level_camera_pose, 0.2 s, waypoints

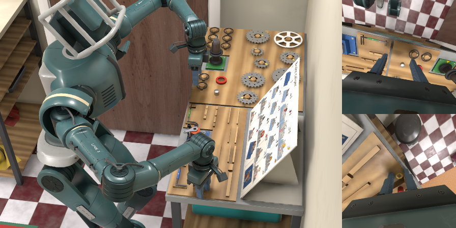R 33 1409 1191, 0 100 0, -57 0 -82, 29. L 31 1315 1663, 0 100 -1, 18 1 98, 61. Base. Camera 1428, -3 67 74, 100 5 0
R508852548500600500443500418029 L508829666500600499518501598061 B500500500

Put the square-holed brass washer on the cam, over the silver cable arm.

R508853548500600500443500418015 B499500500
